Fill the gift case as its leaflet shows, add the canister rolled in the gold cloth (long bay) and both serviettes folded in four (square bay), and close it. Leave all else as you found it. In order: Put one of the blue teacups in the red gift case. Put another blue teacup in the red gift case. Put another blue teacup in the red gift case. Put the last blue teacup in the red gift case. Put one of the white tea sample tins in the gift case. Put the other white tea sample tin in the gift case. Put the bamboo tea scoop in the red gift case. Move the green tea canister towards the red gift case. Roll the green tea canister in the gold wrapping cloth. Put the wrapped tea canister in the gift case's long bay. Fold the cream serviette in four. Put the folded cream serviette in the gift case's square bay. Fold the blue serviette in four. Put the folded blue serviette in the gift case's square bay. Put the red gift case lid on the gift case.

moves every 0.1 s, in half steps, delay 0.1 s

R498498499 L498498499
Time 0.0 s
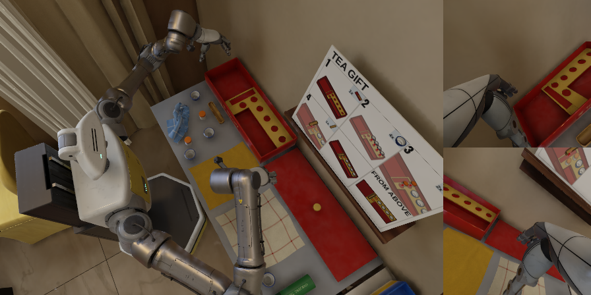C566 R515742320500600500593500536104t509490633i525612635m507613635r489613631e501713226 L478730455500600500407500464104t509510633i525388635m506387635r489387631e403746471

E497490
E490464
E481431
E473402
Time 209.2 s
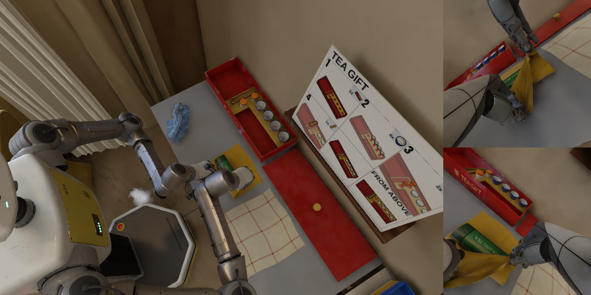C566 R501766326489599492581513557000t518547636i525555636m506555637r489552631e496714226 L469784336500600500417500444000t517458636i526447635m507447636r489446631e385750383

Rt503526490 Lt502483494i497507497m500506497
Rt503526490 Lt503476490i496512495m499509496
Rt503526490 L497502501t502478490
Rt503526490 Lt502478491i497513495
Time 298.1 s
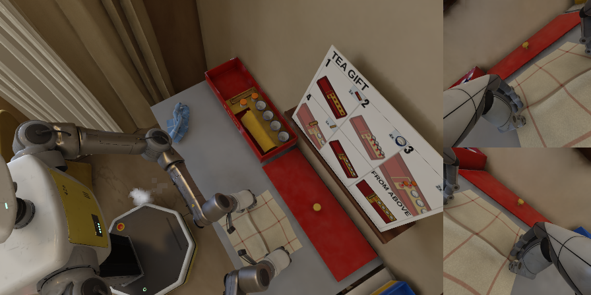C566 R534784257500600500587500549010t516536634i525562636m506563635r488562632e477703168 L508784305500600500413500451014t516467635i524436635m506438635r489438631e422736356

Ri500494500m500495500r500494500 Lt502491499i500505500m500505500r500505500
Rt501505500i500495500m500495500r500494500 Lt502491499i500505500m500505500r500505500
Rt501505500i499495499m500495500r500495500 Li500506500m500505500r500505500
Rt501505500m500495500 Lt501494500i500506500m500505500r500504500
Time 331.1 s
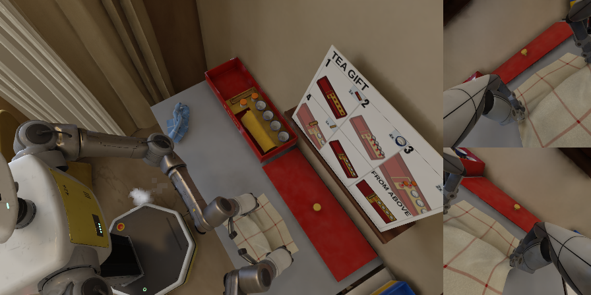C566 R534776258500600500587500549000t517543635i523553635m506554635r488552632e478698167 L509777300499600499413498451000t517457635i525447635m506445635r489445631e424735350

Rt503523491 L497498501t501496499m500501500
Rt503523491
Rt503523491
Rt503523491 Li501498500
Rt503523491 Lt501497499
Rt503523490
Rt503523490 Li500497500
Rt503523491
Rt503523491
Rt503523491 Li501498500
Rt503523491 Lt501496498i501498500
Rt503523491
Rt503523491
Rt503523490 Lt501495499i500498500
Rt503523490 Li501496501
Rt503523491 Lt501497499i502492502m500501499
Rt503523491 Lt498511502i503480504m500508490r500504497
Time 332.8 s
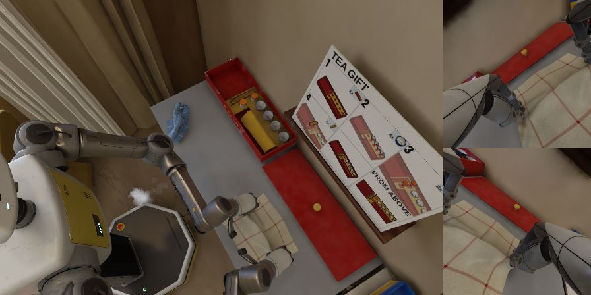C566 R534776258500600500587500549000t517543635i523553635m506554635r488552632e478698167 L509777300499600499413498451000t517457635i525447635m506446635r489445631e423735351

Rt503523491 Lt495530503i498458503m499513471r500516479
Rt503523491 Lt493541501i495450499m499509457r501517457
Rt503523491 Lt494540497i492460496m501500462r501506449
Rt503523490 Lt496527495i494478495m501495479r501497467
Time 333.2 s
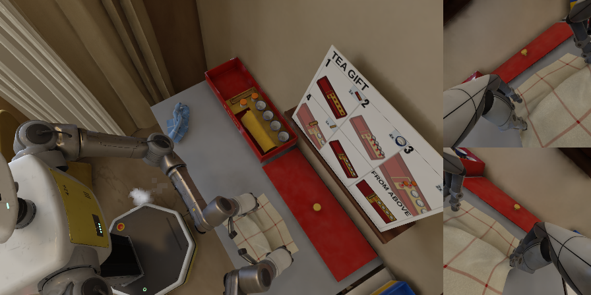C566 R534776258500600500587500549000t517543635i523553635m506554635r488552632e478698167 L509777300499600499413498451043t512490637i523404639m505459596r489463596e423735351

Rt503523490 Lt498515496i496489496m501497492
Rt503523491 Lt499506498m501498496r500498496
Rt503523491 Lt500501500i499497499m501498497r499498497
Rt503523491 Lt501493501i499501500
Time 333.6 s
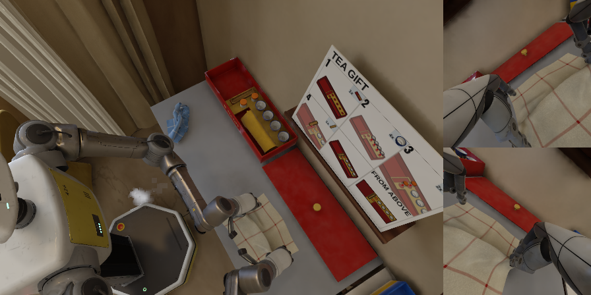C566 R534776258500600500587500549000t517543635i523553635m506554635r488552632e478698167 L509777300499600499413498451071t509510633i517392636m506454583r490458574e423735351

Rt503523491 Lt502489501i499505500r500499499
Rt503523491 Lt502488501i499508500
Rt503523491 Lt502489500i500505499
Rt503523490 Lt502490500i500503498
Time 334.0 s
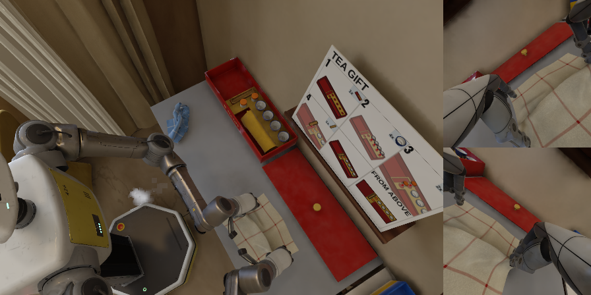C566 R534776258500600500587500549000t517543635i523553635m506554635r488552632e478698167 L509777300499600499413498451058t510500634i516399637m507453581r489457571e423735351

Rt503523490 Lt502489500i500504499
Rt503523491 Lt502489500i500507500
Rt503523491 Lt502490500i500510500
Rt503523491 Lt502490500i500511500
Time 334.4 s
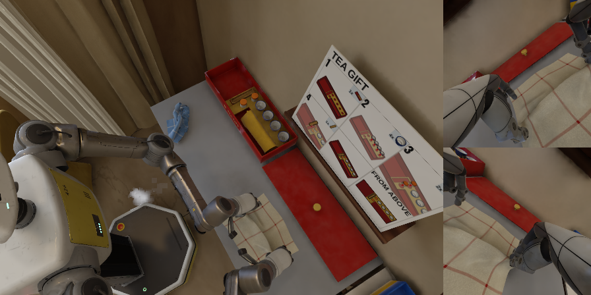C566 R534776258500600500587500549000t517543635i523553635m506554635r488552632e478698167 L509777300499600499413498451039t513485634i516407636m507453581r489457571e423735351

Rt503523491 Lt501492500i500511500
Rt503523491 Lt501493500i500511500
Rt503523491 Lt501494500i500511500
Rt503523490 Lt499500499i500504499m500500499r500500499
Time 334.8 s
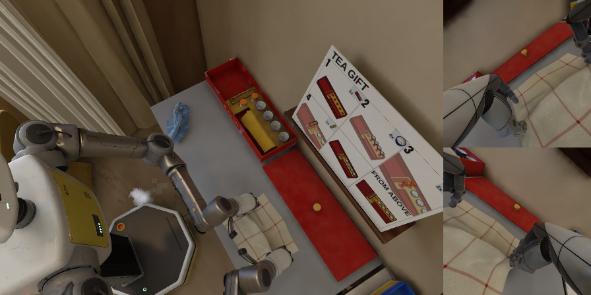C566 R534776258500600500587500549000t517543635i523553635m506554635r488552632e478698167 L509777300499600499413498451024t514476634i516419636m507453581r489457571e423735351

Rt503523490 Lt500494499i501509498m500500497r500500497
Rt503523491 Lt500501500i500502500m499500500r500500501
Rt503523491 Li500499500m500500501r500500501
Rt503523491 Lt500497500i500503500m500500499r499500500
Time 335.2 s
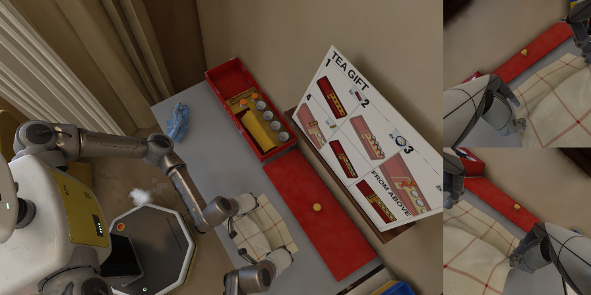C566 R534776258500600500587500549000t517543635i523553635m506554635r488552632e478698167 L509777300499600499413498451015t515472633i517429635m507453579r489457570e423735351

Rt503523491 Lt500501500i500499500m500500501r500500501
Rt503523491 Lt500497500i500504500m500500499r500500499
Rt503523491 Lt500501501i499498501m500500501r500500501
Rt503523490 Lm500500501
Rt503523490 Lt500501500
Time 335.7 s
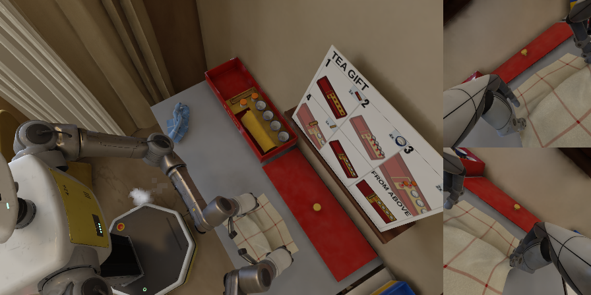C566 R534776258500600500587500549000t517543635i523553635m506554635r488552632e478698167 L509777300499600499413498451015t515472634i517428636m507453579r489457571e423735351

Rt503523491
Rt503523491
Rt503523491
Rt503523491
Rt503523491
Rt503523491
Rt503523490
Rt503523490
Rt503523491
Rt503523491
Rt503523491 L497500501t500502500i500498499
Rt503523491 L497506501
Rt503523491 L496512500i500498500
Rt503523491 L496516500501500498500
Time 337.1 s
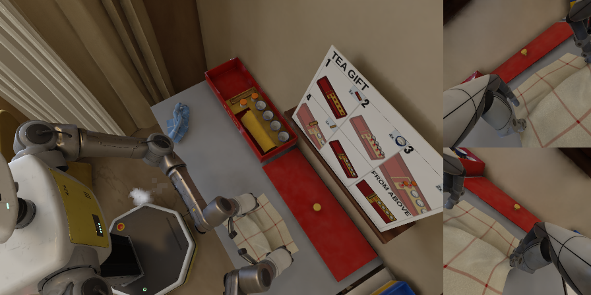C566 R534776258500600500587500549000t517543635i523553635m506554635r488552632e478698167 L509778300499600499413498451019t515474634i516425635m507453580r489457571e423736350

Rt503523490 L497518501
Rt503523490 L496520503501500498500
Rt503523491 L495518502
Rt503523491 L496512500
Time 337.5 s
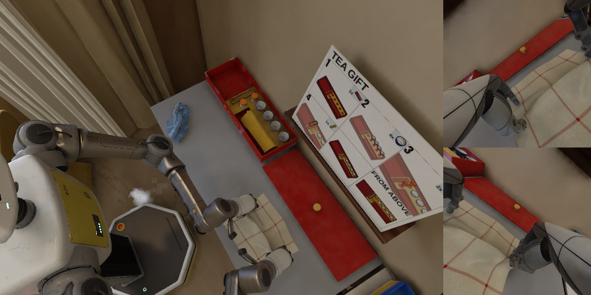C566 R534776258500600500587500549000t517543635i523553635m506554635r488552632e478698167 L509782300499600500413499451020t514474634i516424636m507453580r489457571e422737350

Rt503523491 L497506501
Rt503523491 Le505494498
Rt503523491
Rt503523491 L497496501501500498500
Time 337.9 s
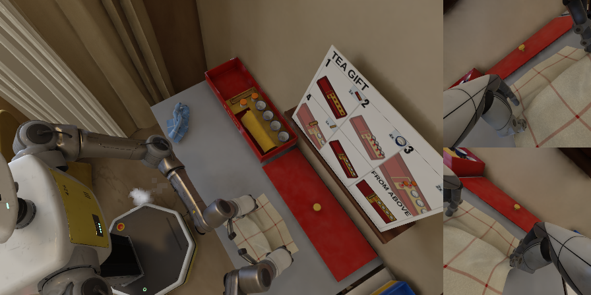C566 R534776258500600500587500549000t517543635i523553635m506554635r488552632e478698167 L509784300500600500413499451020t514474634i516424636m507453580r489457572e422737350

Rt503523490
Rt503523490 L497498501
Rt503523491 L497500501
Rt503523491 L497502501
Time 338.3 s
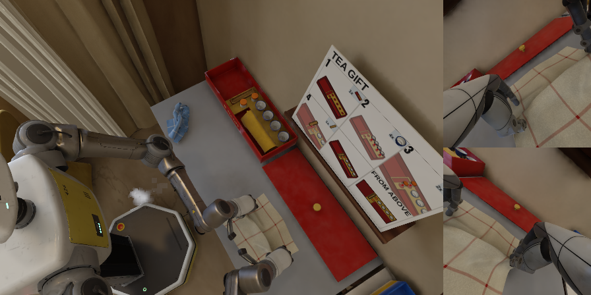C566 R534776258500600500587500549000t517543635i523553635m506554635r488552632e478698167 L509784300500600500413500451020t514474634i516424636m507453580r489457572e422737350

Rt503523491 L497504501
Rt503523491 L497504501
Rt503523491 L497504501
Rt503523491
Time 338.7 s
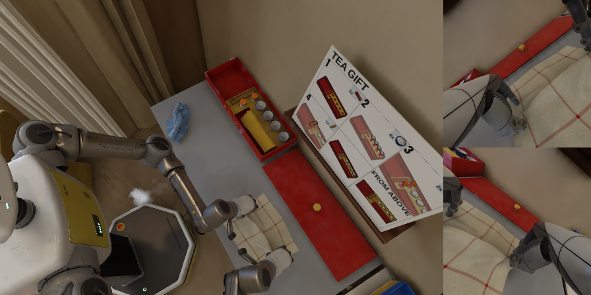C566 R534776258500600500587500549000t517543635i523553635m506554635r488552632e478698167 L509785300501600500413501451019t514474634i516424635m507453580r489457572e422738350

Rt503523490
Rt503523490 L497504501
Rt503523491
Rt503523491
Rt503523491
Rt503523491
Rt503523491
Rt503523491 Li499500500
Rt503523490
Rt503523490 Lt501496500i500504500
Rt503523491 Lt501493500i500507500
Rt503523491 Lt502490500i501510500
Rt503523491 Lt500497500i501505499m500500499r500500499
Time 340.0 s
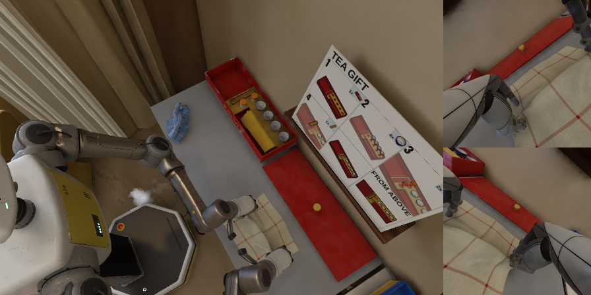C566 R534776258500600500587500549000t517543635i523553635m506554635r488552632e478698167 L509784300501600500413501451016t515471634i516426636m507453580r489457572e422738350

Rt503523491 Lt500493498i501510497m500500497r500500497
Rt503523491 L496502500t501491498i502511497m500500496
Rt503523491 Lt500492498i501509498r500500497
Rt503523490 L497502501t500495499m500500497r500500497
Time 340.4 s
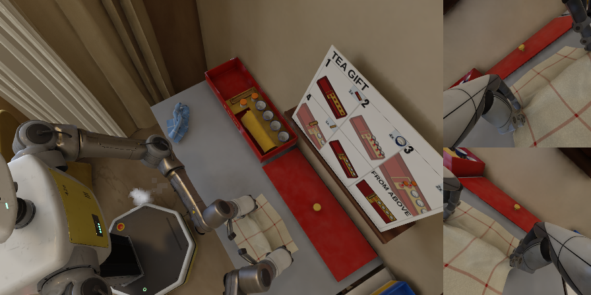C566 R534776258500600500587500549000t517543635i523553635m506554635r488552632e478698167 L509785300500600500413500451002t516463633i517437633m507453577r489456569e421738350

Rt503523490 Lt499497499m500500497r500500497
Rt503523491 Lt499497500i500502500m500500497r500500497
Rt503523491 Lt499497500m500500497r500499497
Rt503523491 L497502501t499497499i500503499m500500497r500499497
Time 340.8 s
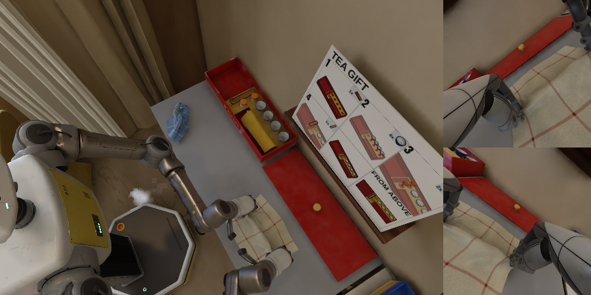C566 R534776258500600500587500549000t517543635i523553635m506554635r488552632e478698167 L509785300500600500413500451000t517459632i518440633m507453574r489456565e421738350

Rt503523491 Lt500496499i501504499m500500497r500499497
Rt503523491 Lt500497499m500500497
Rt503523491 Lt499497500i500503500m500499497r500499498
Rt503523490 Lt500497500
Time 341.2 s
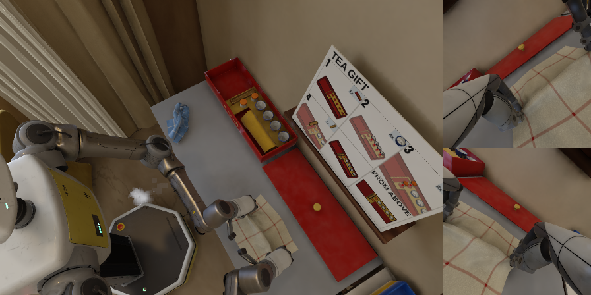C566 R534776258500600500587500549000t517543635i523553635m506554635r488552632e478698167 L509785300500600500413500451000t517459633i518441633m507453570r489455562e421738350

Rt503523490 Lt500498500i500502500m500499499r500499499
Rt503523491 Lt500499500i500501500m500500501r500499501
Rt503523491 Lt499500500i500499500m500500503r500500502
Rt503523491 Lt500496499i501504499m500501504r500501503
Rt503523491 Lt501490497i502510497m500500502
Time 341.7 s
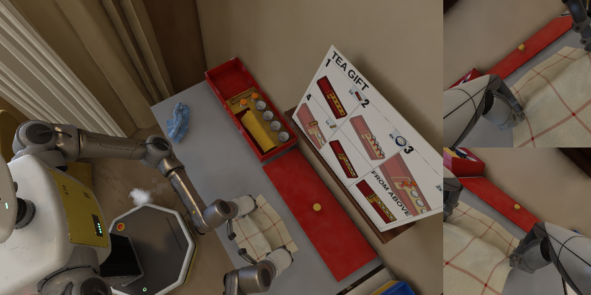C566 R534776258500600500587500549000t517543635i523553635m506554635r488552632e478698167 L509785300500600500413500451000t517459633i518441634m507452569r489454562e421738350

Rt503523491 Lt501487495i502512495m500500499r500500499
Rt503523491 L497502501t501487495i502512495m500499497r500499498
Rt503523490 Lt501486495i502512495r500499498
Rt503523490 Lt501487495
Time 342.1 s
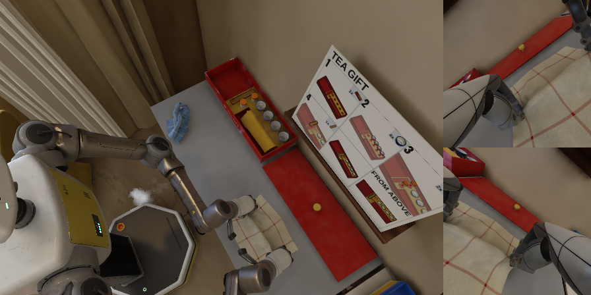C566 R534776258500600500587500549000t517543635i523553635m506554635r488552632e478698167 L509785300500600500413500451000t517458633i518442634m507452569r489454562e421738350

Rt503523491 Lt501487495m500500499r500499499
Rt503523491 Lt501487495
Rt503523491 L497500501t501487495
Rt503523491 Lt501487495
Rt503523491 Lt501487495
Rt503523491 Lt501487495
Rt503523490 Lt501487495
Rt503523490 Lt501487495
Rt503523491 L497498501t501487495
Rt503523491 Lt501487495
Rt503523491 L497496501t501487495
Rt503523491 L496492500t501487495
Rt503523491 L497486501t501487495
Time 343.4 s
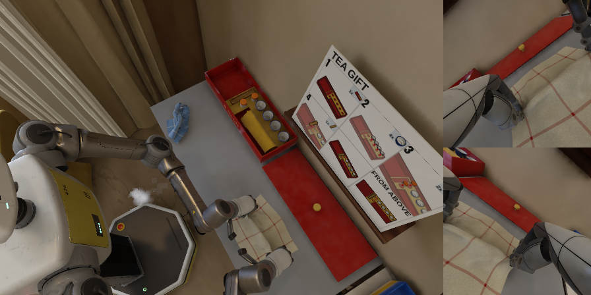C566 R534776258500600500587500549000t517543635i523553635m506554635r488552632e478698167 L509785300500600500413500451000t517458633i519442634m507452568r489453561e422738350

Rt503523491 L497484501t501487495
Rt503523490 L498484499t501487495
Rt503523490 L498484499t501487495
Rt503523491 L497482501t501487495
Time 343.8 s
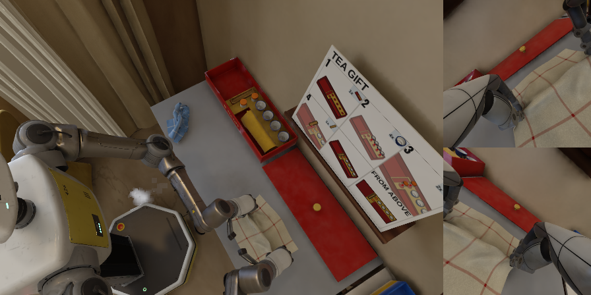C566 R534776258500600500587500549000t517543635i523553635m506554635r488552632e478698167 L509782300500600500413500451000t517458633i519443634m507452568r489453561e422737350

Rt503523491 L497482501t501487495
Rt503523491 L500484500t501487495
Rt503523491 L500484500t501487495
Rt503523491 L497484501501500503500t501487495
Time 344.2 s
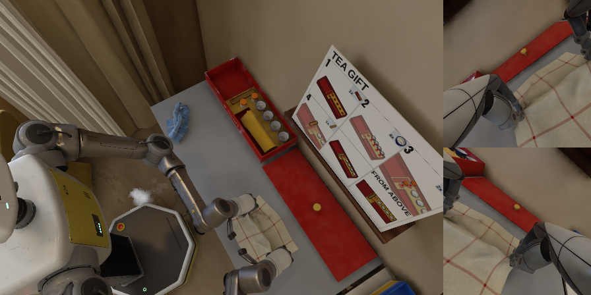C566 R534776258500600500587500549000t517543635i523553635m506554635r488552632e478698167 L509779300500600500413500451000t517458633i519443634m507452568r489453561e423736350

Rt503523491 L497486501t501487495
Rt503523490 L498488499500500500500t501487495
Rt503523490 L497490501t501487495
Rt503523491 L497494501t501487495
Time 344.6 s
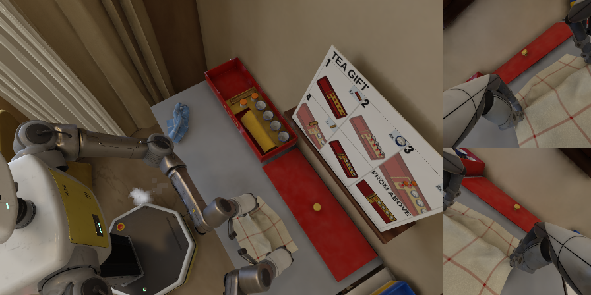C566 R534776258500600500587500549000t517543635i523553635m506554635r488552632e478698167 L509776300499600500413499451000t517458633i519443634m507452568r489453561e424735350

Rt503523491 L497498501t501487495
Rt503523491 Lt501487495
Rt503523491 Lt501487495
Rt503523491 Lt501487495
Rt503523491 Lt501487495
R497496501t503523490 L497496501t501487495
R497486501t503523490 L497486501t501487495
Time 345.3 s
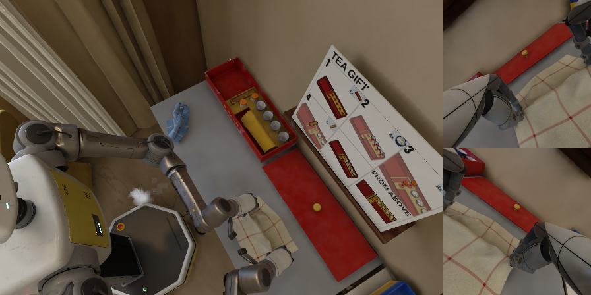C566 R534776258500600500587500549000t517543635i523553635m506554635r488552632e478698167 L509776300499600500413500451000t517458633i519443634m507452568r489453561e424735350

R497474501t503523491 L497474501t501487495
R497460501t503523491 L496460503t501487495
R497448501t503523491 L496450503t501487495e515480506
R497444501t503523491 L497446501t501487495e518476505
